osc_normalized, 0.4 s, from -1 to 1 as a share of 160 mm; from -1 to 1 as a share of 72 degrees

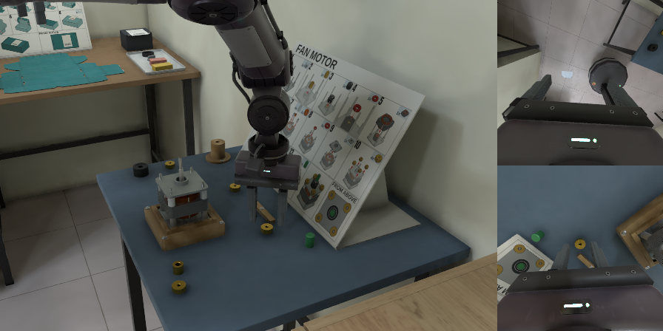R 521 -277 35, 0 0 -100, -61 79 0, 40. L 401 424 309, 0 0 -100, 0 -100 0, 110. Base. Camera -24 -851 546, 58 67 -46, 76 -66 0

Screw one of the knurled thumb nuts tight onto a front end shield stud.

[-0.011, -0.001, -0.107, 0.005, -0.004, 0.001, 0.27, 0.000, 0.000, 0.000, 0.000, 0.000, 0.000, -1.00, 0.000, 0.000, 0.000]
